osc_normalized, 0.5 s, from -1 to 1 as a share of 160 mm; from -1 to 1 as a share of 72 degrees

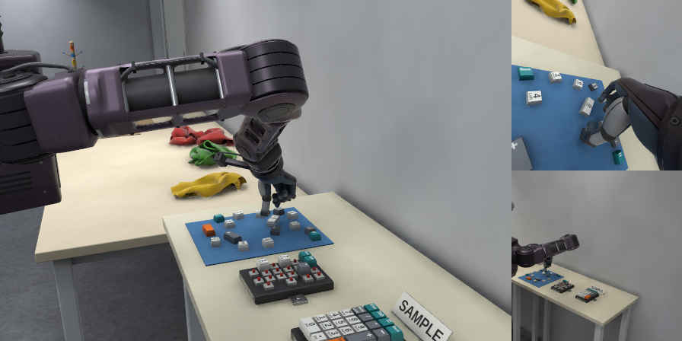R 529 -10 34, 0 0 -100, 83 56 0, 26, tips 13 13 91, 13 66 92, 5 37 63, -9 34 55, -18 33 50. Base. Camera -20 -859 428, 50 82 -29, 85 -53 -4

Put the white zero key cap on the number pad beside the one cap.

[0.059, 0.064, -0.040, 0.005, 0.003, 0.040, 0.36, 0.000, 0.000, 0.000, 0.000, 0.000, 0.000, 0.000, 0.000, 0.000, 0.000, 0.000, 0.000, 0.000, 0.000, 0.000, 0.000, 0.000, 0.000]
